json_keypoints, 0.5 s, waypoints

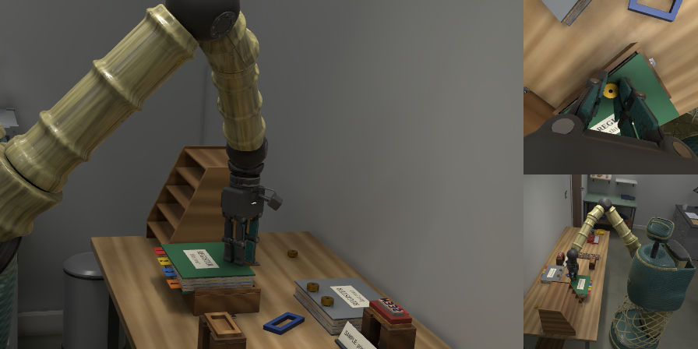R 651 -106 903, 0 0 -100, -94 -34 0, 22. Base. Camera -251 -1543 1467, 53 81 -22, 84 -53 7
{"arm": {"points": [651.2, -105.7, 1023.2, 670.7, -98.5, 903.2, 631.1, -112.9, 903.3]}, "base": [0.0, 0.0, 0.000]}

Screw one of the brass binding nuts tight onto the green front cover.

{"arm": {"points": [651.4, -106.1, 1023.0, 661.2, -104.8, 902.9, 640.8, -107.2, 903.0]}, "base": [0.1, 0.0, 0.000]}
